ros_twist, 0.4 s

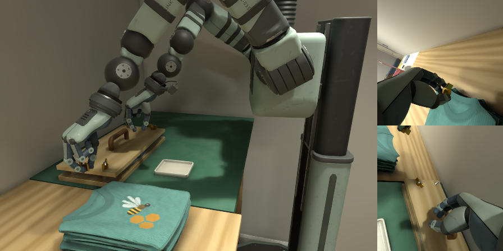R 456 134 127, 1 -1 -100, 93 35 0, 14, tips 12 26 105, 20 52 105, 5 52 105, -8 34 55. L 479 401 132, 0 0 -100, -60 -80 0, 7, tips 12 -28 105, 21 -49 105, 5 -46 104, -8 -36 47. Base. Camera 188 861 378, 15 -94 -31, -99 -16 -1

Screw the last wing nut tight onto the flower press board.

right_twist: {linear: {x: 0.000, y: -0.001, z: 0.000}, angular: {x: 0.00, y: 0.00, z: 0.00}}
right_gripper: {position: 0.014}
right_thumb: {thumb_x: 0.000, thumb_y: 0.000, thumb_z: 0.000}
right_index: {index_x: 0.000, index_y: 0.000, index_z: 0.000}
right_middle: {middle_x: 0.000, middle_y: 0.000, middle_z: 0.000}
right_ring: {ring_x: 0.000, ring_y: 0.000, ring_z: 0.000}
left_twist: {linear: {x: 0.000, y: -0.001, z: 0.000}, angular: {x: 0.00, y: 0.00, z: 0.00}}
left_gripper: {position: 0.000}
left_thumb: {thumb_x: 0.004, thumb_y: 0.001, thumb_z: 0.000}
left_index: {index_x: 0.000, index_y: 0.000, index_z: 0.000}
left_middle: {middle_x: 0.000, middle_y: 0.000, middle_z: 0.000}
left_ring: {ring_x: 0.000, ring_y: 0.000, ring_z: 0.000}
cmd_vel: {linear: {x: 0.045, y: 0.025}, angular: {z: -0.525}}
